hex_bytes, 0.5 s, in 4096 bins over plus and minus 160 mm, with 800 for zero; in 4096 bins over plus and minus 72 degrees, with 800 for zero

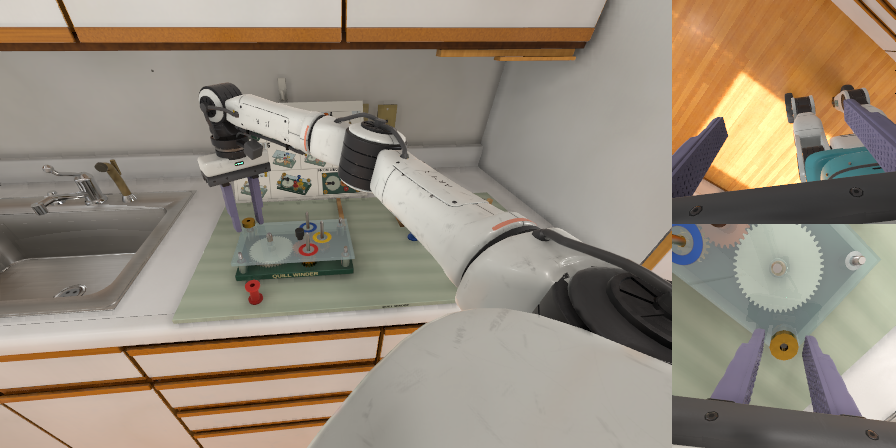R -205 363 529, 0 100 0, -80 0 -60, 42. L -314 201 -83, 0 100 0, 62 0 78, 128. Base. Head -51 35. Camera 445, 0 57 82, 100 0 0

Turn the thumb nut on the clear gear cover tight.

8008008007FF8007F6FB9800800800800800800000800800800800800
